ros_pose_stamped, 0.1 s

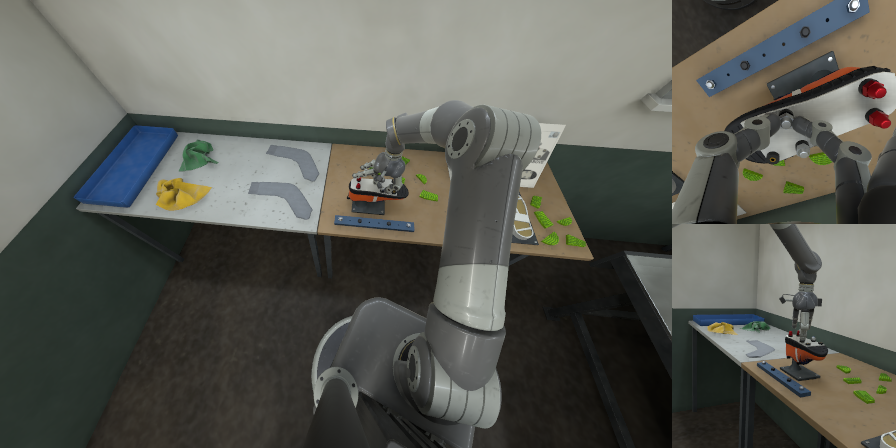R 638 283 181, 0 0 -100, 15 99 0, 13, tips 0 -16 176, 30 128 154, 0 20 176, -30 126 155. Camera -1 186 934, 44 23 -87, 45 -89 0
pose: {position: {x: 0.6380, y: 0.2832, z: 0.1808}, orientation: {x: 0.073, y: 0.997, z: -0.002, w: 0.000}}
gripper: {position: 0.0126}
thumb: {thumb_x: 0.0000, thumb_y: -0.0160, thumb_z: 0.1763}
index: {index_x: 0.0303, index_y: 0.1282, index_z: 0.1536}
middle: {middle_x: 0.0000, middle_y: 0.0199, middle_z: 0.1763}
ring: {ring_x: -0.0303, ring_y: 0.1262, ring_z: 0.1553}

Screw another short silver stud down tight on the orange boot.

pose: {position: {x: 0.6374, y: 0.2866, z: 0.1797}, orientation: {x: 0.295, y: 0.955, z: -0.002, w: 0.000}}
gripper: {position: 0.0000}
thumb: {thumb_x: 0.0000, thumb_y: -0.0063, thumb_z: 0.1722}
index: {index_x: 0.0303, index_y: 0.1286, index_z: 0.1532}
middle: {middle_x: 0.0000, middle_y: 0.0134, middle_z: 0.1746}
